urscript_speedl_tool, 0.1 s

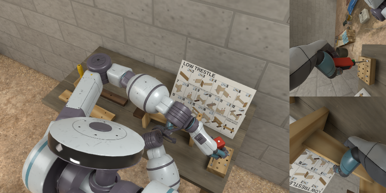R 112 1123 807, 44 -16 88, 7 99 15, 25, tips 22 28 150, 30 81 151, 7 66 151. L 268 980 527, 63 72 29, -41 -1 91, 35, tips 22 -29 153, 29 -85 154, 6 -84 154. Base. Camera 1222, -3 77 64, 100 4 0

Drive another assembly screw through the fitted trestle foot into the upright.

speedl(in_tool([0.000, 0.000, 0.000, 0.00, 0.00, 0.00]), a=5) # right
rq_move(234) # right
set_thumb([0.000, 0.000, 0.000]) # right
set_index([0.000, 0.000, 0.000]) # right
set_middle([0.000, 0.000, 0.000]) # right
speedl(in_tool([0.014, -0.002, 0.018, 0.00, 0.00, 0.00]), a=5) # left
rq_move(212) # left
set_thumb([0.000, 0.000, 0.000]) # left
set_index([0.000, 0.000, 0.000]) # left
set_middle([0.000, 0.000, 0.000]) # left
set_base([0.000, 0.000, 0.00])
